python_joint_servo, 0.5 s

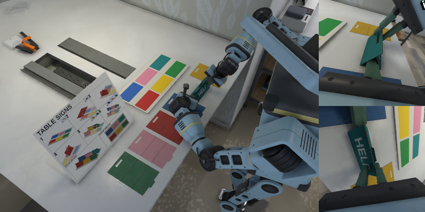R joints 97 55 -118 131 38 -73 11, 394 -252 48, 50 -9 -86, 85 -14 51, 21. L joints 40 -4 -39 70 72 -69 113, 421 -159 15, -13 -87 -48, -99 15 0, 0. Torso joints 519. Base. Camera 163 835 1141, 27 -58 -77, -90 -43 0
right.servo_j([1.685, 0.954, -2.059, 2.294, 0.667, -1.270, 0.188])
right.gripper.move(0.021)
left.servo_j([0.703, -0.077, -0.688, 1.217, 1.262, -1.197, 1.980])
left.gripper.move(0.000)
torso.move(0.519)
base.move(0.000, 0.000, 0.000)

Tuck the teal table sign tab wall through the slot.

right.servo_j([1.684, 0.957, -2.057, 2.297, 0.658, -1.270, 0.194])
right.gripper.move(0.017)
left.servo_j([0.703, -0.076, -0.696, 1.204, 1.247, -1.198, 1.984])
